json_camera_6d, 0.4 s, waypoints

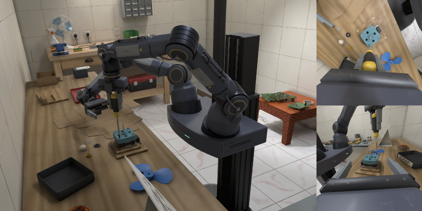R -250 34 1290, 65 32 -69, -76 28 -59, 110. L -175 3 1103, 5 92 38, 96 6 -28, 29. Base. Camera 640, -5 -92 -38
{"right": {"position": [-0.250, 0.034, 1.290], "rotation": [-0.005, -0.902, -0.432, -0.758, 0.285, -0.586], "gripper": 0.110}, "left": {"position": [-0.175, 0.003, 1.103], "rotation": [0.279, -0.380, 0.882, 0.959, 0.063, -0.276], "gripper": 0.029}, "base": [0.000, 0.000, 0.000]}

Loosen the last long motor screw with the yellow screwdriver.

{"right": {"position": [-0.250, 0.033, 1.290], "rotation": [-0.005, -0.902, -0.432, -0.759, 0.285, -0.586], "gripper": 0.110}, "left": {"position": [-0.176, 0.006, 1.103], "rotation": [-0.639, -0.266, 0.722, 0.768, -0.284, 0.575], "gripper": 0.000}, "base": [0.000, 0.000, 0.000]}
